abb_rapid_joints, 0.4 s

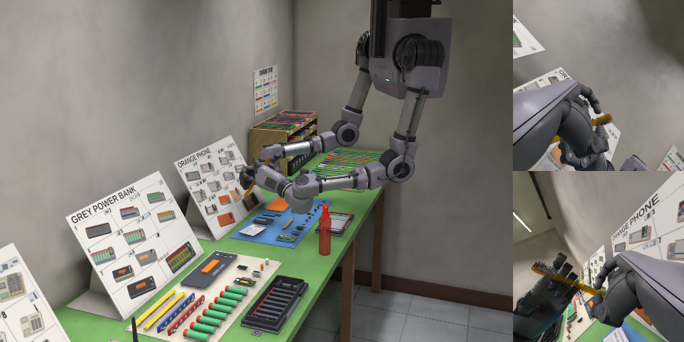R joints 13 -1 71 98 -56 -32, 534 -3 160, 0 99 -16, 94 5 33, 1, tips 15 34 109, 22 55 110, 5 45 63, -12 42 56, -28 40 51. L joints 5 -3 81 114 -57 -30, 493 -8 232, 1 -99 16, -94 -6 -35, 11, tips 16 -28 108, 22 -64 110, 5 -43 73, -11 -41 64, -27 -38 58. Torso joints 682. Base. Camera 731 1773 758, -11 -95 -30, -99 12 -2
T_ROB_R: MoveAbsJ [12.6,-1.2,70.5,98.1,-55.8,-32.0], vmax, fine, tool0;
T_ROB_R: g_MoveTo 0.6;
T_ROB_R: Set_thumb [15.2,34.0,108.6];
T_ROB_R: Set_index [21.5,54.5,110.3];
T_ROB_R: Set_middle [5.0,44.8,62.6];
T_ROB_R: Set_ring [-11.7,42.3,56.1];
T_ROB_R: Set_little [-27.6,39.6,51.1];
T_ROB_L: MoveAbsJ [4.6,-2.6,80.9,114.2,-56.9,-30.4], vmax, fine, tool0;
T_ROB_L: g_MoveTo 10.6;
T_ROB_L: Set_thumb [15.7,-27.9,108.5];
T_ROB_L: Set_index [22.4,-63.6,109.5];
T_ROB_L: Set_middle [5.0,-43.4,72.7];
T_ROB_L: Set_ring [-11.4,-40.8,63.9];
T_ROB_L: Set_little [-27.2,-38.3,57.8];
Set_torso [682.4];
Set_base [0.0,0.0,0.0];

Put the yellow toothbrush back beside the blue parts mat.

T_ROB_R: MoveAbsJ [12.7,0.0,70.5,99.0,-57.2,-32.7], vmax, fine, tool0;
T_ROB_R: g_MoveTo 0.0;
T_ROB_R: Set_thumb [16.6,41.9,105.3];
T_ROB_R: Set_index [20.5,46.7,105.8];
T_ROB_R: Set_ring [-11.6,42.3,56.0];
T_ROB_R: Set_little [-27.4,39.6,51.0];
T_ROB_L: MoveAbsJ [4.7,-2.3,80.6,114.6,-57.1,-30.6], vmax, fine, tool0;
T_ROB_L: g_MoveTo 9.8;
T_ROB_L: Set_thumb [15.8,-29.2,108.3];
T_ROB_L: Set_index [22.7,-64.5,109.4];
T_ROB_L: Set_middle [5.0,-43.2,74.3];
T_ROB_L: Set_ring [-11.5,-40.4,65.9];
T_ROB_L: Set_little [-27.5,-38.3,59.0];
Set_base [-0.1,0.1,0.0];
